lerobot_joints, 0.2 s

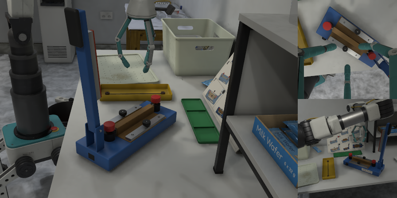R joints 64 121 -68 116 102 -80 149, 243 -671 949, 0 1 -100, -88 -47 0, 59, tips 0 -36 200, 32 18 200, -31 18 199. Torso joints 315. Base. Camera -184 -1440 1282, 46 76 -45, 87 -50 4
{"j1.pos": 63.6, "j2.pos": 120.8, "j3.pos": -67.6, "j4.pos": 115.6, "j5.pos": 101.8, "j6.pos": -80.1, "j7.pos": 148.9, "grip.pos": 34, "thumb_x.pos": 0.0, "thumb_y.pos": -35.6, "thumb_z.pos": 199.9, "index_x.pos": 31.5, "index_y.pos": 18.1, "index_z.pos": 199.6, "middle_x.pos": -31.3, "middle_y.pos": 18.2, "middle_z.pos": 199.2, "t1.pos": 314.6, "forward.pos": 0.0, "left.pos": 0.0, "turn_left.pos": 0.0}

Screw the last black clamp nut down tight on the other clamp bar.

{"done": true}
